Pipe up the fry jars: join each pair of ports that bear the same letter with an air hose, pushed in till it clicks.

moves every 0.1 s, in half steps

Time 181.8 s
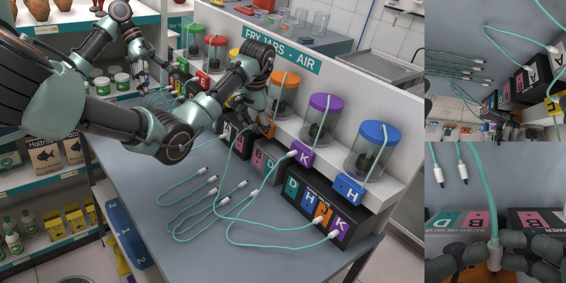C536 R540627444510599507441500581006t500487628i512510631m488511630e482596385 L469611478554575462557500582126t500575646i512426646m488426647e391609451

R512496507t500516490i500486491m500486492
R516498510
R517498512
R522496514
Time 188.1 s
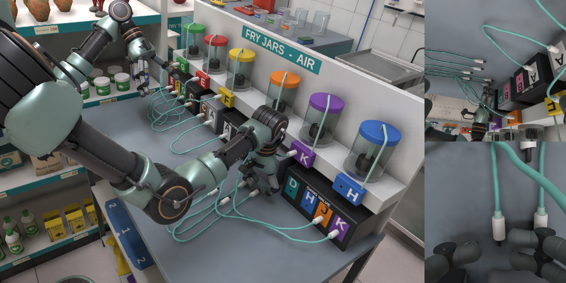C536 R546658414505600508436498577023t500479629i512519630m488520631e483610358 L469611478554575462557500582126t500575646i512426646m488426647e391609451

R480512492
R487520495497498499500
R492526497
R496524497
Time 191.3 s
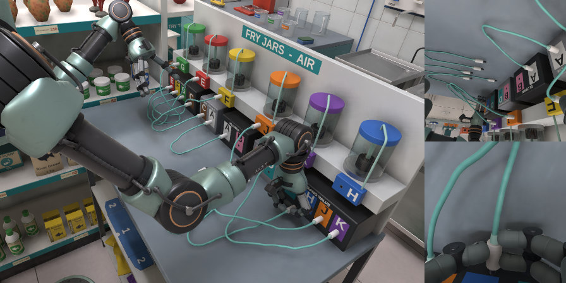C536 R565657391517598490440519578005t500487629i512510630m488510630e490606350 L469611478554575462557500582126t500575646i512426646m488426647e391609451

R533494486494502496500
R517494499
R503496501
R497498499499500498500
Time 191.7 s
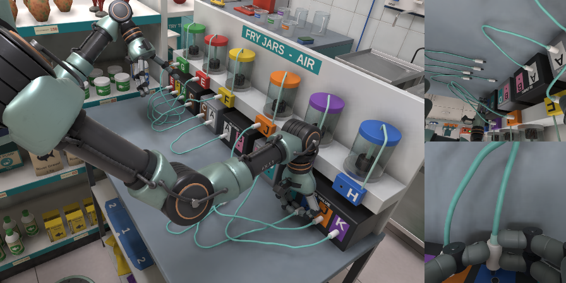C536 R569656390518598488440520577005t500487629i512510630m488510630e493603352 L469611478554575462557500582126t500575646i512426646m488426647e391609451

hold
hold
hold
hold
R496498502
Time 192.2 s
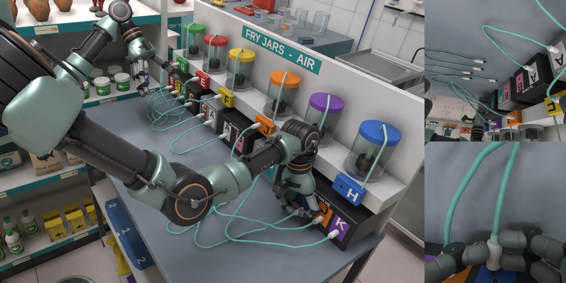C536 R569657390518598488440521577005t500487629i512510630m488510630e492603352 L469611478554575462557500582126t500575646i512426646m488426647e391609451

R497498504
hold
hold
hold
R500494500500496500500
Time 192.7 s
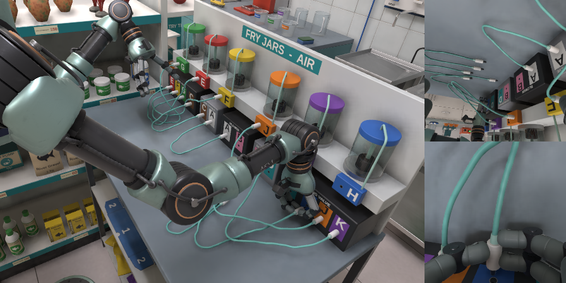C536 R569657391518598488440521577005t500487629i512510630m488510630e492603353 L469611478554575462557500582126t500575646i512426646m488426647e391609451

R502492504502494499500
R504494503
R504496503
R504496505
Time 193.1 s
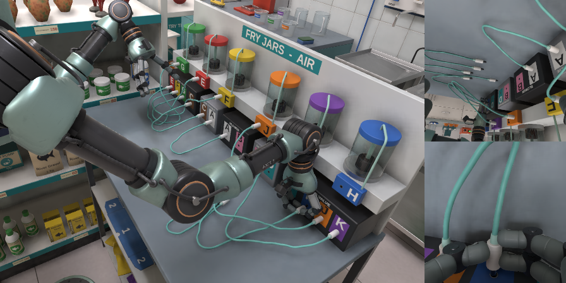C536 R571656391519598489438520576005t500487629i512510630m488510630e493602353 L469611478554575462557500582126t500575646i512426646m488426647e391609451

R508496507
R511496508
R513494509500500500500
R517492512
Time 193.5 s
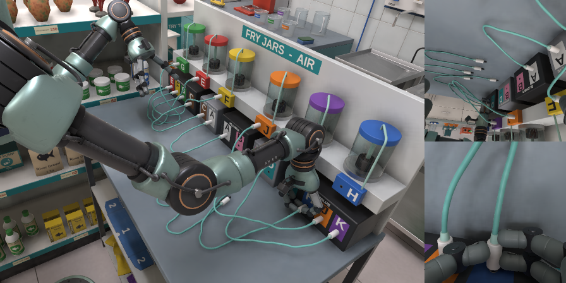C536 R572656392517598488438520576005t500487629i512510631m488510630e494600356 L469611478555575462557500582126t500575646i512426646m488426647e391609451

R519492516t500517489i500485491m500485491
R521492516
R525492519
R524492517
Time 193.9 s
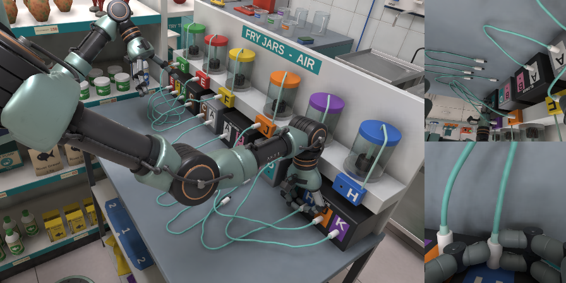C536 R573656393517598488438520576005t500487629i512510631m488510630e496597359 L468611478555575462557500582126t500575646i512426646m488426647e391609451

hold
hold
R507494505
R497496499
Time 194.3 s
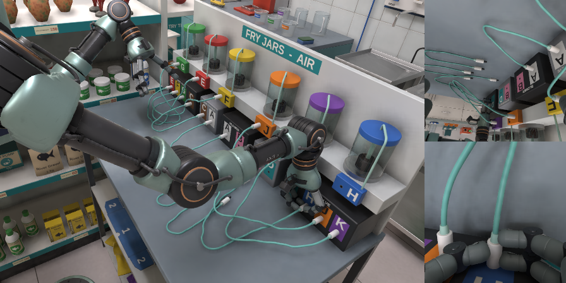C536 R573656393518598489438520576005t500487629i512510631m488510631e496598359 L469611478555575462557500582126t500575646i512426646m488426647e391609451

R495496498
R495496498
hold
hold
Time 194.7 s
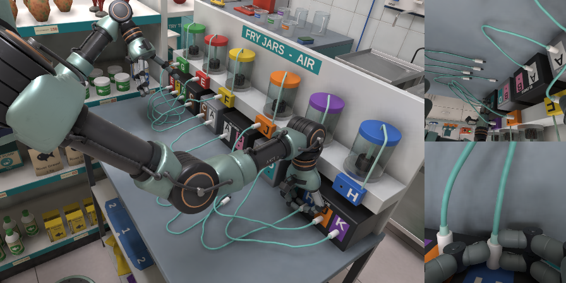C536 R573656393518598489438520576005t500487629i512510631m488510631e495600357 L469611478554575462557500582126t500575646i512426646m488426647e391609451

hold
hold
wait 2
R494496496
hold
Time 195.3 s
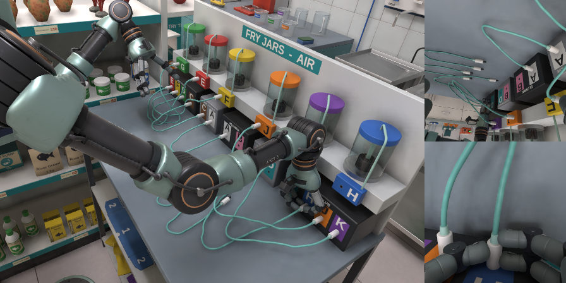C536 R573656393518598489438520576005t500487629i512510631m488510631e495600356 L469611478554575462557500582126t500575646i512426646m488426647e391609451

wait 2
Rt500511492i500491494m500491494
Rt500501498i500501498m500501498
Rt500493500i500509500m500509500
Rt500492500i500510500m500510500
Rt500492502i500509501
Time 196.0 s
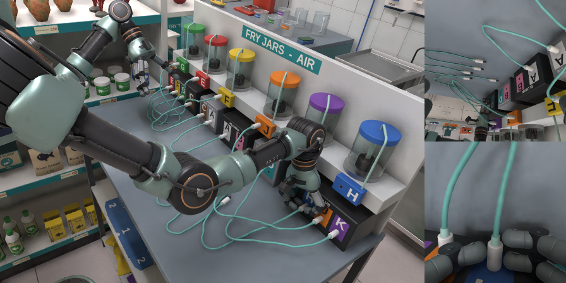C536 R573656393518598489438520576017t500482629i512516630m488517630e495600356 L469611478554575462557500582126t500575646i512426646m488426647e391609451

Rt500497500i500504500m500503500
Ri500501500
R497494499t500501500i500499500
R494474496
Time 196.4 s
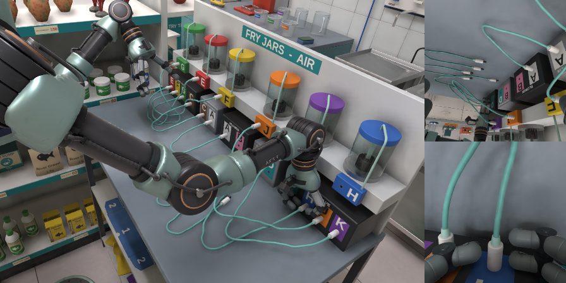C536 R573656393518598489438520576024t500479629i512520631m488520630e495600356 L469611478554575462557500582126t500575646i512426646m488426647e391609451

R491452486
R490434460503498501500
R490424438505496502500
R488410443506496499500
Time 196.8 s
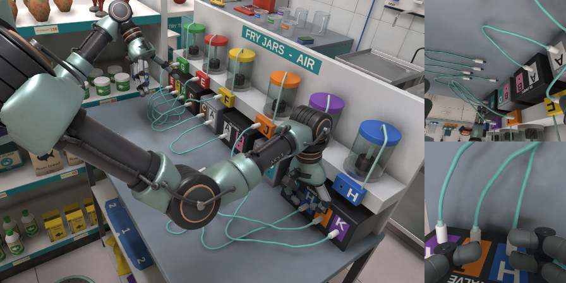C536 R571643385518598491437519576023t500479630i512519631m488520630e496600345 L469611478554575462557500582126t500575646i512426646m488426647e391609451

R483400464506498499500
R478394482506498499500
R475396499507498497500
R463418529512496492500
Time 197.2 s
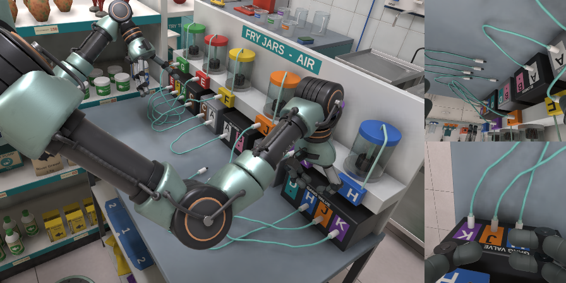C536 R567621381521598496436516575023t500479630i512519631m488520630e500595335 L469611478554575462557500582126t500575646i512426646m488426647e391609451

R451450559514496491500
R444482582512496492500
R446502592510496493500
R447510594509496496500
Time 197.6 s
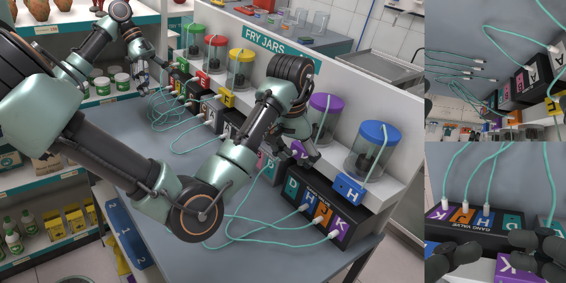C536 R557616397527596506435514574023t500479630i512519631m488520630e496601343 L469611478554575462557500582126t500575646i512426646m488426647e391609451

R447512594507496497500
R447520594504496500500
R452532585503498505500
R463560566501496511500
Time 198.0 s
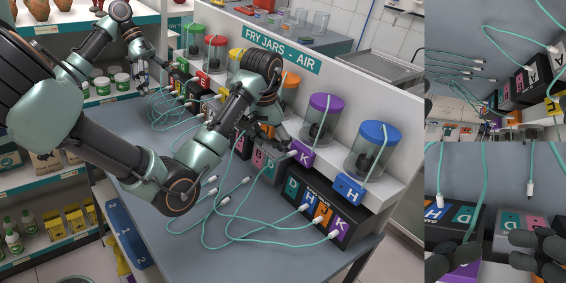C536 R546621418526596510433510573023t500479630i512519631m488520630e485607362 L469611478554575462557500582126t500575646i512426646m488426647e391609451

R480584536497496512500
R492600515496496515500
R497602508495496518500
R496604515495498518500
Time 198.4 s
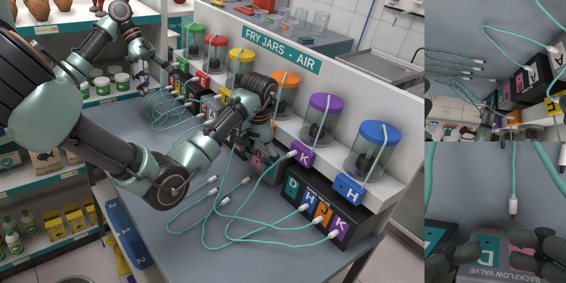C536 R544642423514599508430505571023t500479630i512519631m488520630e481609366 L469611478554575462557500582126t500575646i512426646m488426647e391609451

R495596527496498515500
R492570535500498509500
R492538535502498504500
R494514520
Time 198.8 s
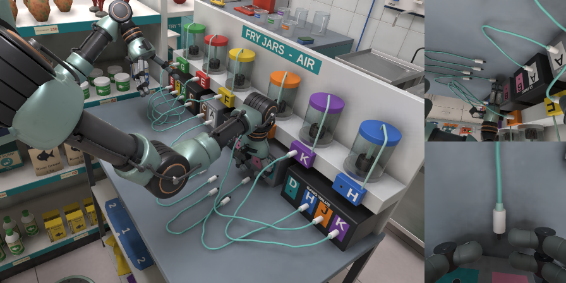C536 R543658430506600506429500570023t500479630i512519631m488520630e481606372 L469611478554575462557500582126t500575646i512426646m488426647e391609451

hold
hold
hold
hold
